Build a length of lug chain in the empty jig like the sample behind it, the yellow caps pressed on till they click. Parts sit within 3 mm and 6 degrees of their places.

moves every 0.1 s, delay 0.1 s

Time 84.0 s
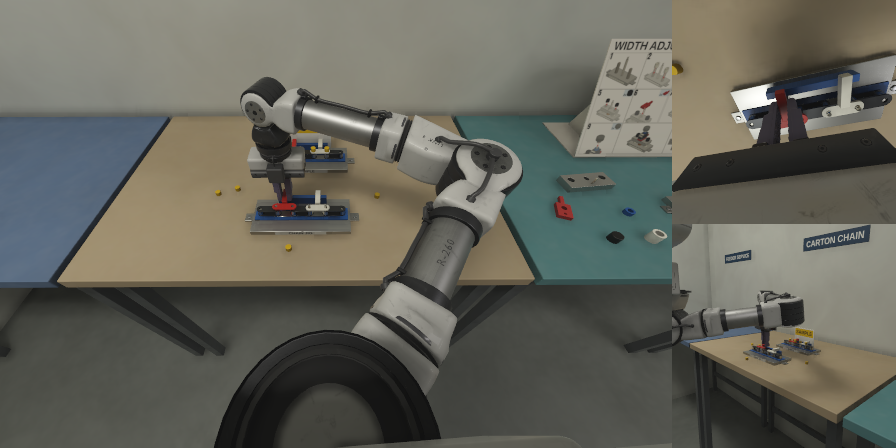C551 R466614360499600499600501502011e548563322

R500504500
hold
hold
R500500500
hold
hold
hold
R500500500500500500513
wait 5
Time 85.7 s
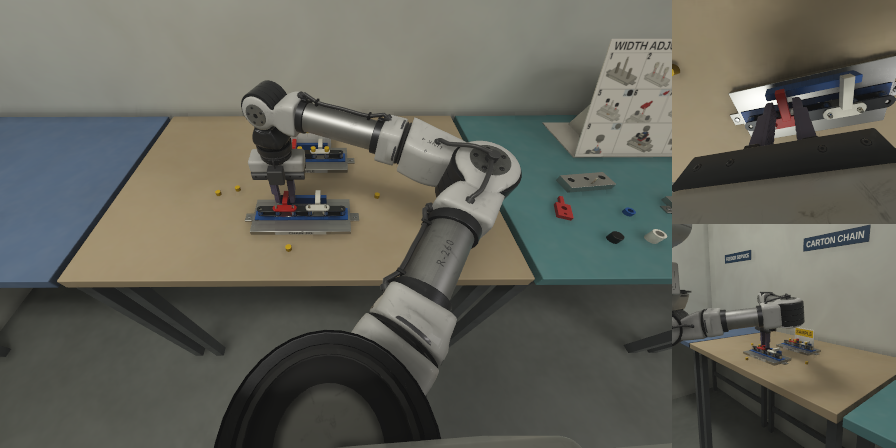C551 R466615360499600499600501502024e548564322

R494479503502499500500
R483475509506499500500
R470477515510500500500e479482510
R460485521513500500500e470483514
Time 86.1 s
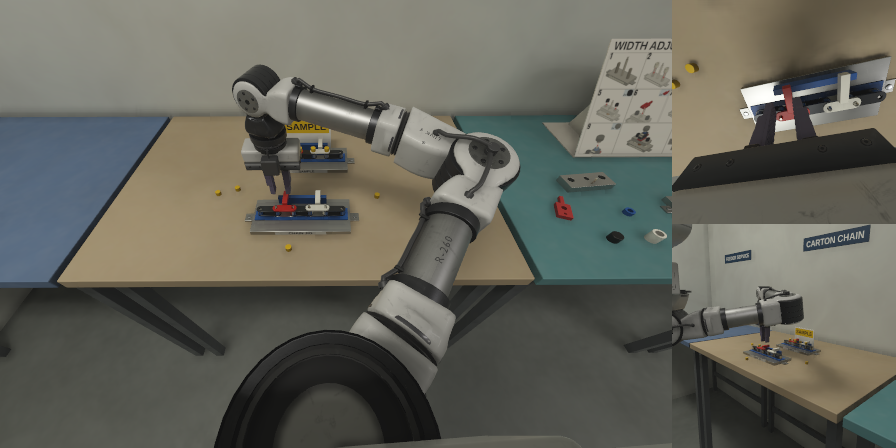C551 R461606363499600505600501503024e543558324

R454493524514499500500e465489516
R451499526515499500500e461495517
R453506525515500500500e462497515
R458514522514500501500e466500512
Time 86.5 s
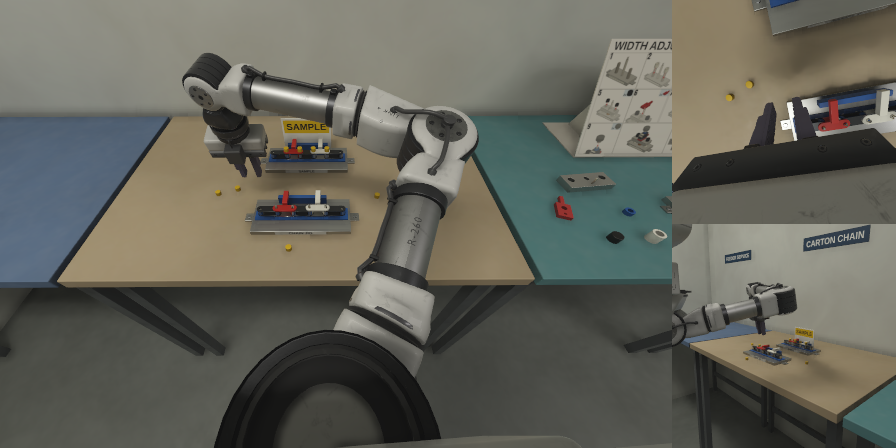C551 R442604373499597526600500503024e526555331

R467520517511499501500e475506509
R482521510507499500500
R494517504
R499509501
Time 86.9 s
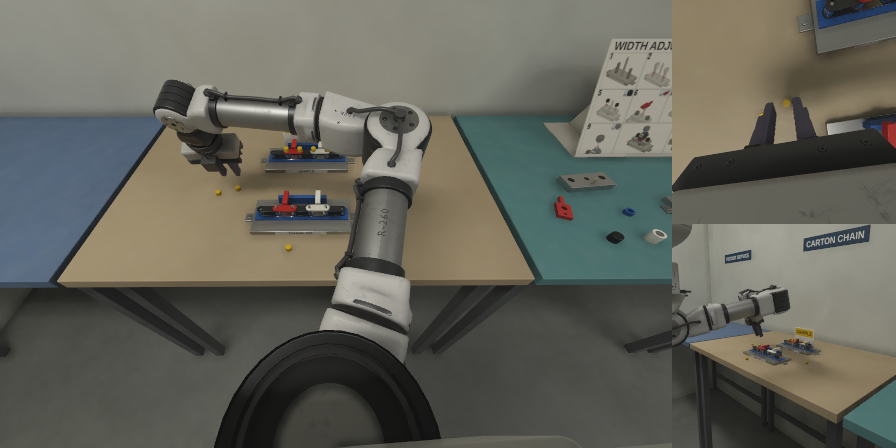C551 R430612379499592538600500504024e519557334

hold
R500501500
hold
R501503499
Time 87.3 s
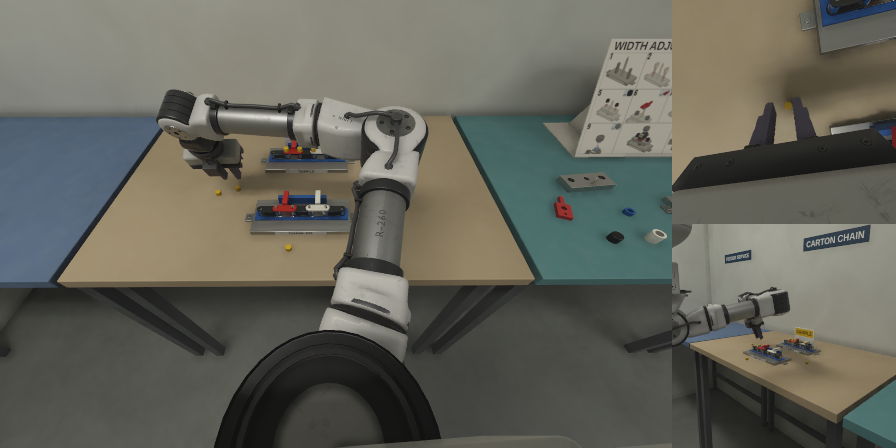C551 R430613379498592538600500504024e519558334

R502510497
R502516496
R501518497
R500516499
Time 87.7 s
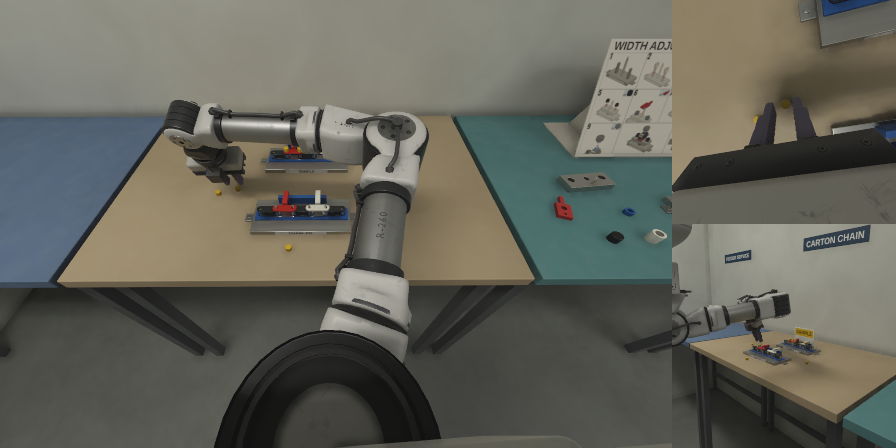C551 R430620378498592538600500504024e520561335

R500513500
R500509500
R500505500
hold
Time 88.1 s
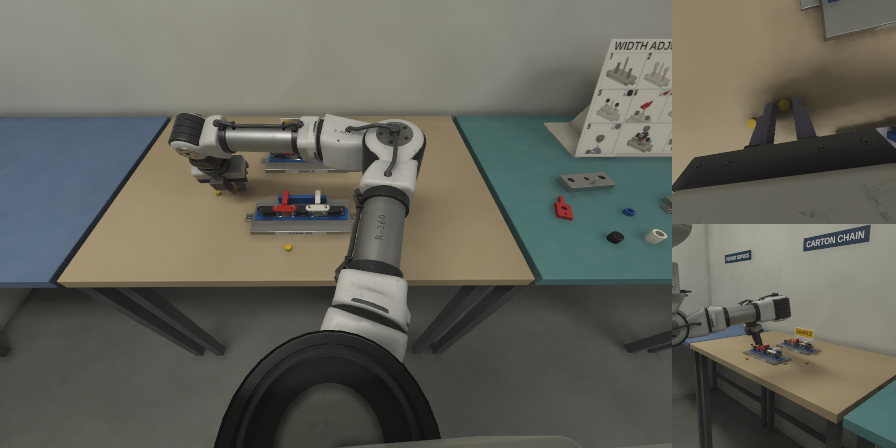C551 R430623378498592538600500504024e520563335

hold
R500500500500500500476
hold
hold
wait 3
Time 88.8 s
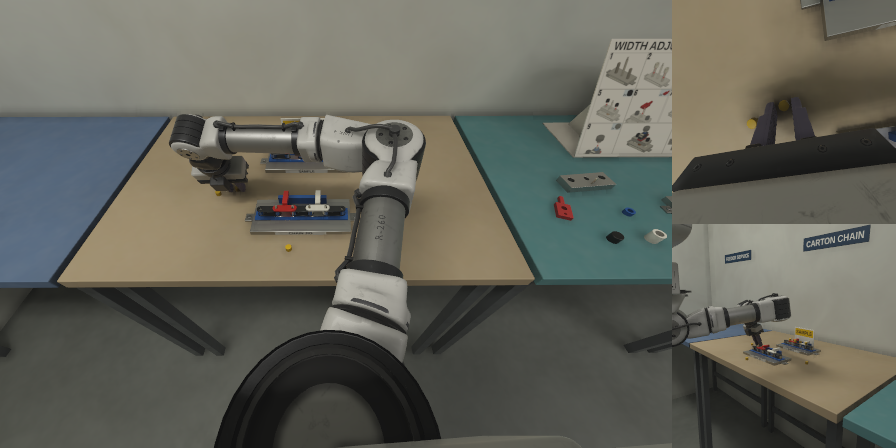C551 R430623378498592538600500504013e520563335

R500499500
R500492500
R500483499e501489498
R504474497e504483496
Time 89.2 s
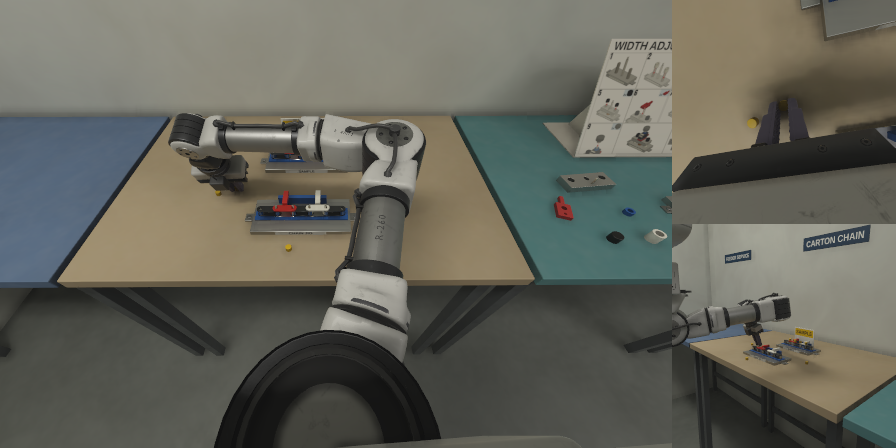C551 R430621377498592538600500504013e520561335

R509467493
R519469485500501500500
R529478477
R536487472499501500500
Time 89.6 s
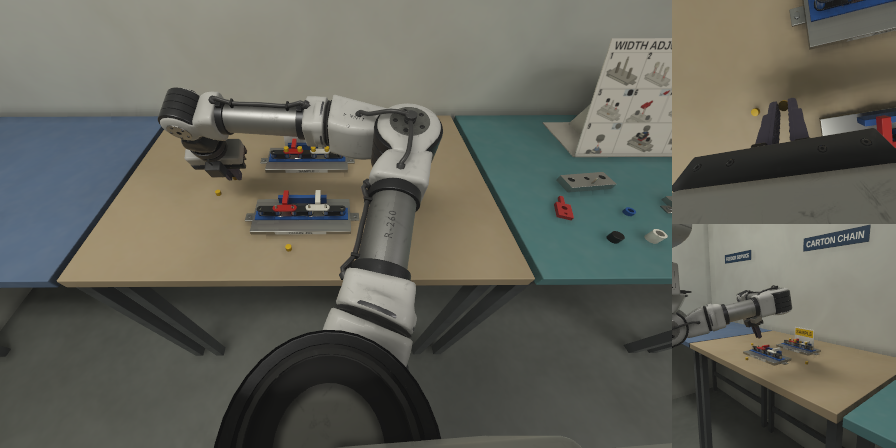C551 R436608373498592539600501503013e528554331

R539495469499501500500e539495481
R539500468e540495478
R538502469
R532504475
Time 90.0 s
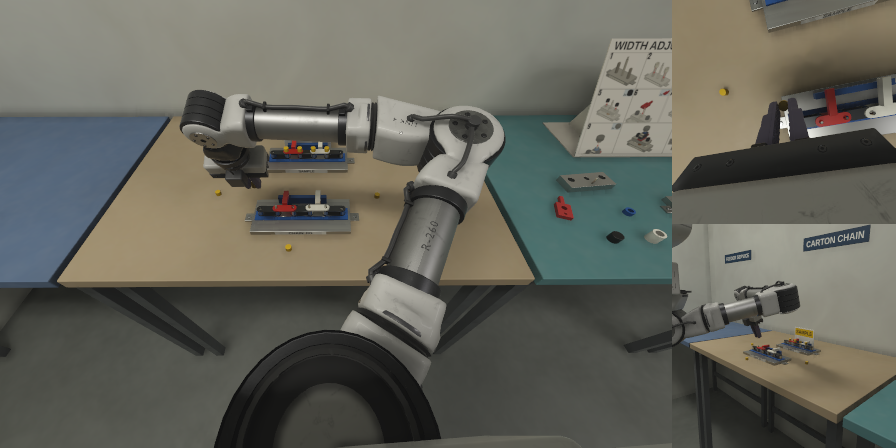C551 R453606360498592539600501503013e546553321

R524506482499501500500
R514510489
R505512496
R500509500
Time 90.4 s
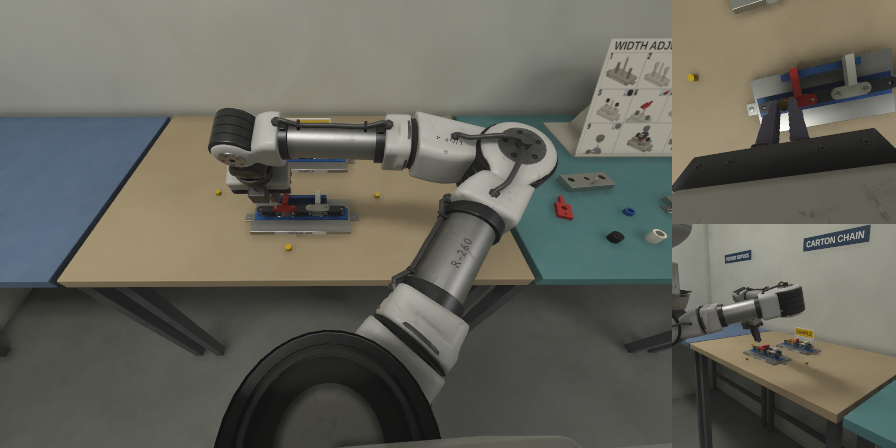C551 R462609353498592538600501502013e552555317

hold
hold
R500500500
R500502500
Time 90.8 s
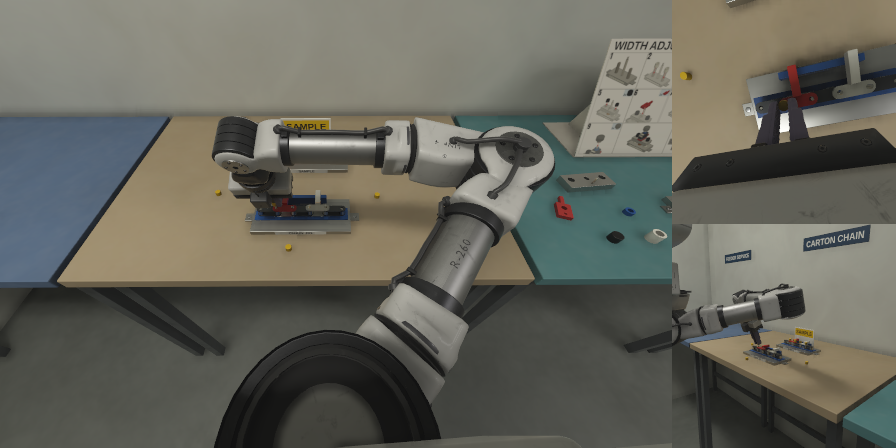C551 R461610353499592538600501502013e552556318

R501503500
R500504500
R500505500
R500505500
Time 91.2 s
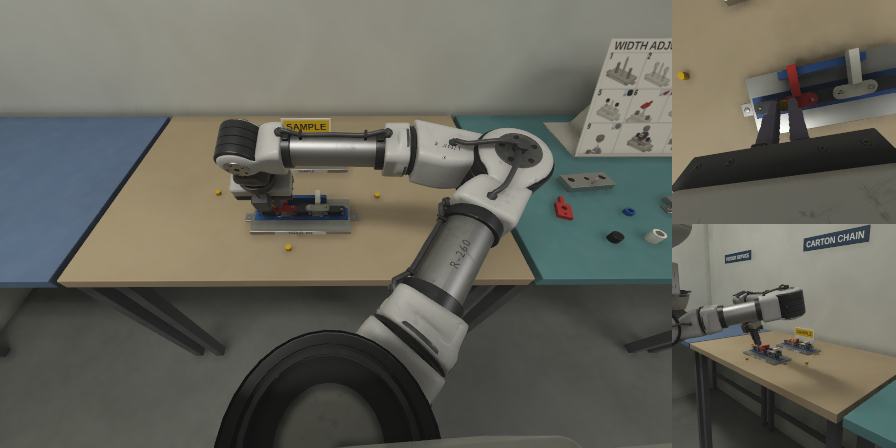C551 R462612353499592538600501502013e552556318

R500505500
hold
hold
hold
R500502500500500499511
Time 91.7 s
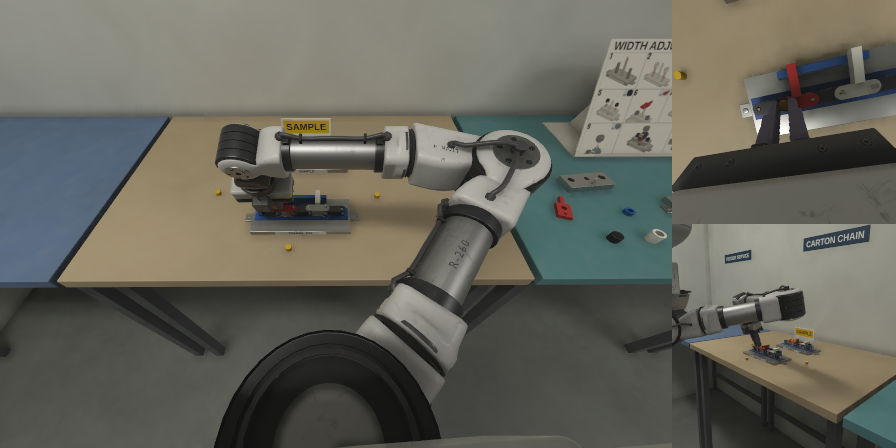C551 R462613353499592538600501502013e552557318

hold
hold
hold
hold
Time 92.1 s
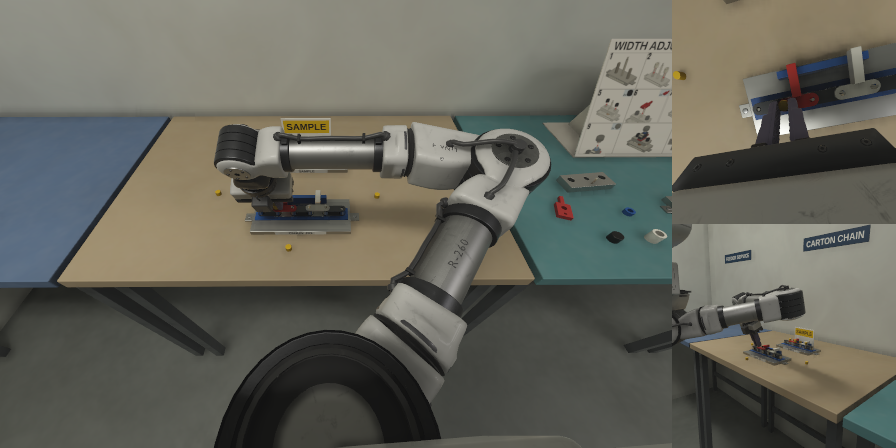C551 R462613353499592539600500502024e552557318

hold
R500496500
R499488501
R493481503e494488502
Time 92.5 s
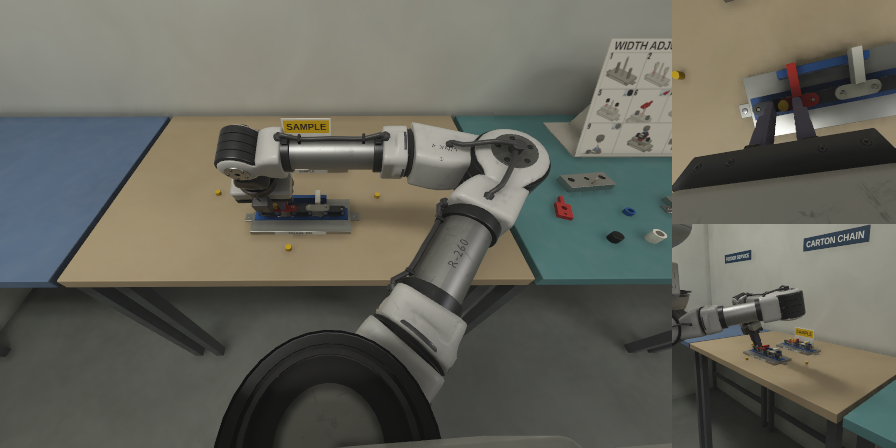C551 R462612353499592538600500502024e552556318

R482479509e484486509
R470482515e472489517
R461489519500499501500e463494521
R456494522e458496522
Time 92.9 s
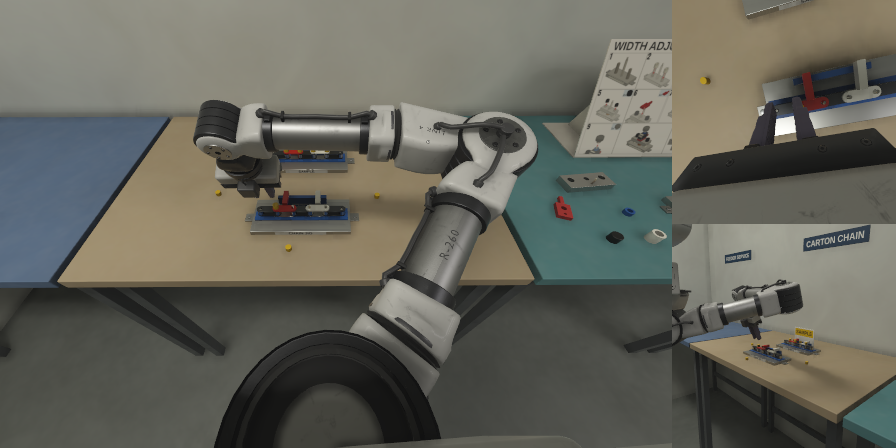C551 R450604359499592538600500502024e540552324

R455497523
R455500523501500500500
R455503522
R457507521501499500500e457505513
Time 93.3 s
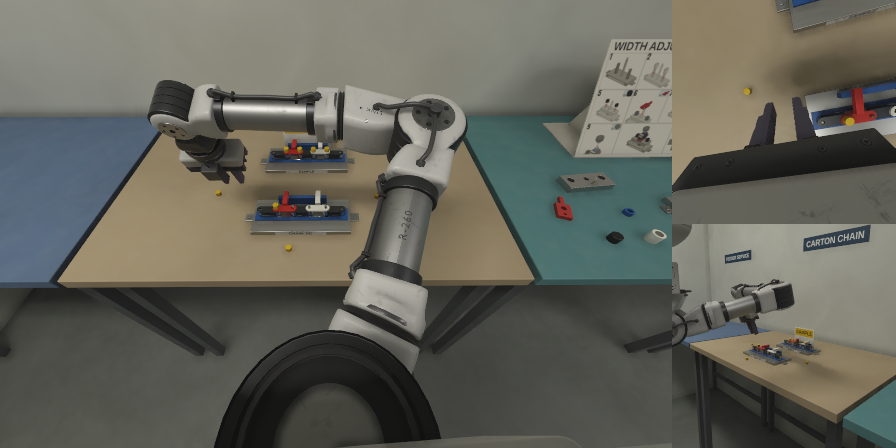C551 R433604367499592538600500503024e521552333

R463515519e463507510
R472519515
R485520508
R495516503
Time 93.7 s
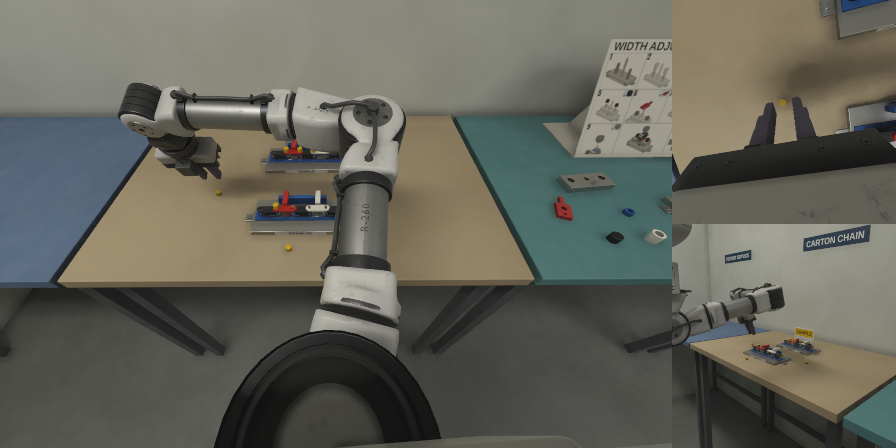C551 R418610374499592538600500503024e508556336

R500508500
hold
R500500500
hold
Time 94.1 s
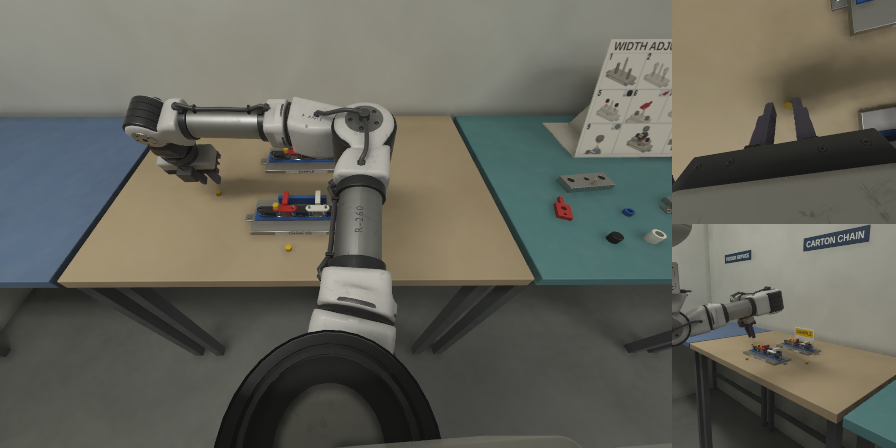C551 R418613375498592539600500503024e508557336

R501503499
R502510496
R503515495
R502517497
R500516500
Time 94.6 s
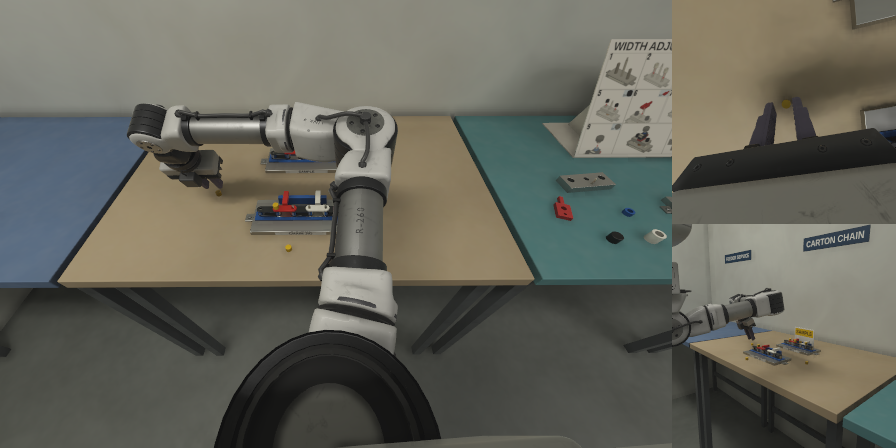C551 R419618373498592539600500503024e509560337

R500514500e501503500
R500510500
R500504500
hold
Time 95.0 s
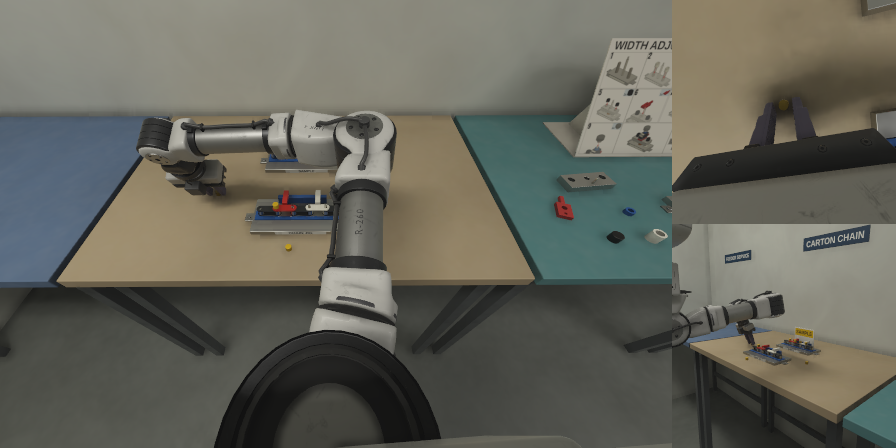C551 R419623373498592539600500503024e509561337

hold
R500500500500500500476
hold
hold
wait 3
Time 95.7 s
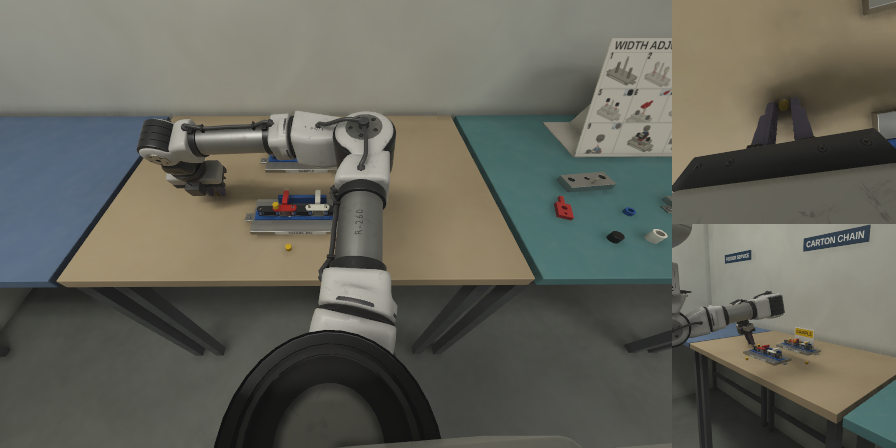C551 R419623373498592539600500503013e509561337

hold
hold
R500497500
R500488500
R503477499
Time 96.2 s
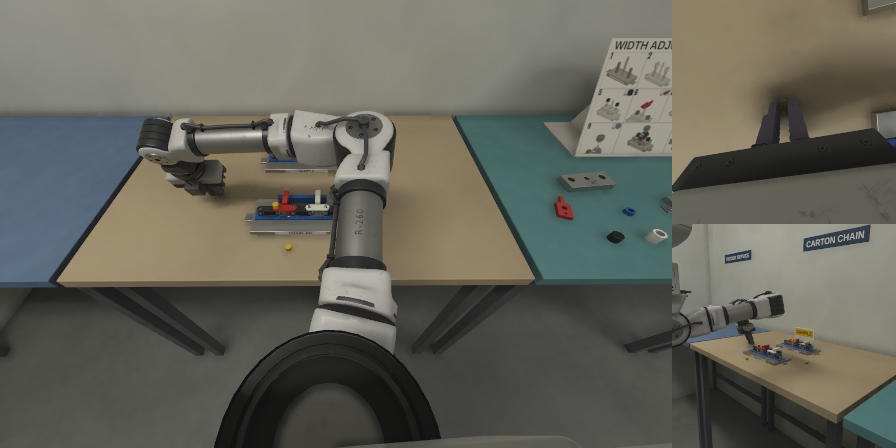C551 R419621373498592539600500503013e509560337

R510467496
R521466492
R534474486e535483489
R544484483499501500500e543488486
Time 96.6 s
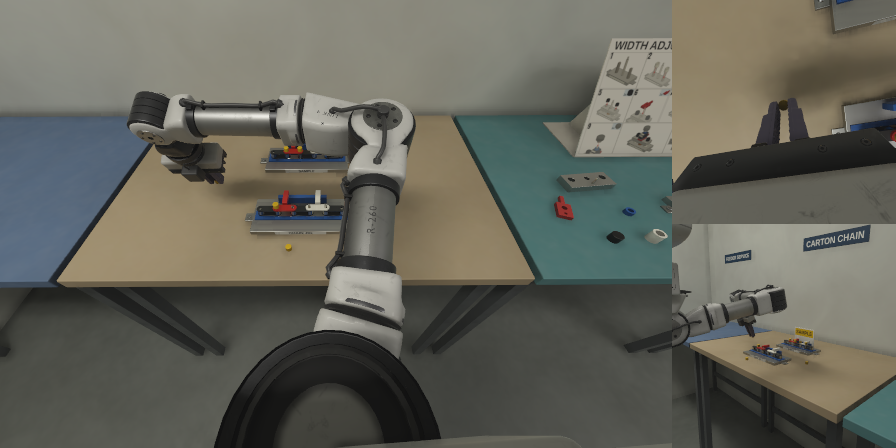C551 R427608370498592539600501504013e518554334

R549493481e548494483
R550499481e549498480
R550500481e548500477
R550501481e546502474
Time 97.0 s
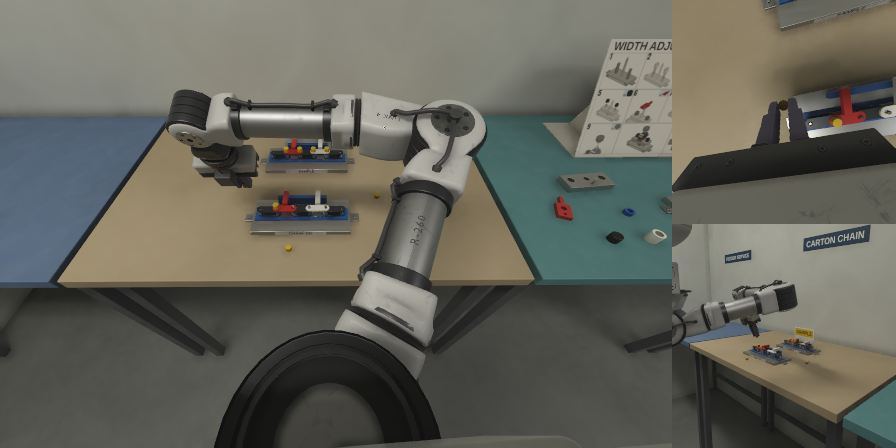C551 R449606362498592539600501503013e539552325

R550502481499501499500e547501470
R546503482
R537504485500501500500
R526507490
